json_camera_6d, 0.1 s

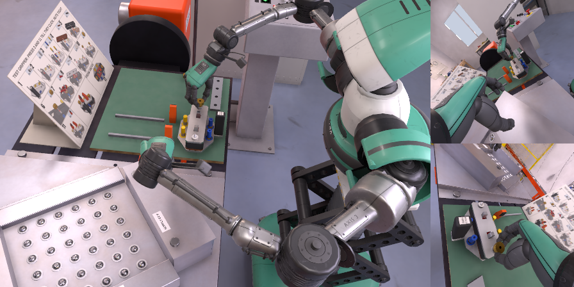R -52 -140 1306, -6 68 73, -78 42 -46, 17, tips 14 28 124, 24 61 125, 7 59 126, -10 40 61, -21 39 56. L -123 58 994, -8 51 85, 1 86 -51, 67, tips 15 -6 125, 24 -88 126, 6 -88 125, -10 -40 66, -21 -39 59. Base. Camera 951, 7 -68 -73
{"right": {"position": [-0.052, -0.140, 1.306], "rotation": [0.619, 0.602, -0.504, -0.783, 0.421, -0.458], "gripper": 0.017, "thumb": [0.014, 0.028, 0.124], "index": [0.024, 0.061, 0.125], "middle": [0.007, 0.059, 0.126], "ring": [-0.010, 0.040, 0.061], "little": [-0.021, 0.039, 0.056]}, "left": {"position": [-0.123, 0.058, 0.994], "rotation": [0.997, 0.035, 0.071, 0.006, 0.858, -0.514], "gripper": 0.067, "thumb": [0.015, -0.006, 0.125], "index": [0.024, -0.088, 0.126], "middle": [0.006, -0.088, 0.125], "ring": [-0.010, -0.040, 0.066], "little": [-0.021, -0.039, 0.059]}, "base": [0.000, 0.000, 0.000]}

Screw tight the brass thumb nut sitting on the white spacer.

{"right": {"position": [-0.052, -0.140, 1.306], "rotation": [0.277, 0.716, -0.641, -0.959, 0.159, -0.236], "gripper": 0.002, "thumb": [0.017, 0.041, 0.121], "index": [0.022, 0.053, 0.123], "middle": [0.006, 0.051, 0.123], "ring": [-0.010, 0.040, 0.058], "little": [-0.021, 0.039, 0.054]}, "left": {"position": [-0.123, 0.058, 0.994], "rotation": [0.997, 0.036, 0.071, 0.006, 0.858, -0.514], "gripper": 0.068, "thumb": [0.015, -0.006, 0.125], "index": [0.024, -0.088, 0.126], "middle": [0.006, -0.088, 0.125], "ring": [-0.010, -0.040, 0.065], "little": [-0.021, -0.039, 0.059]}, "base": [0.000, 0.000, 0.000]}
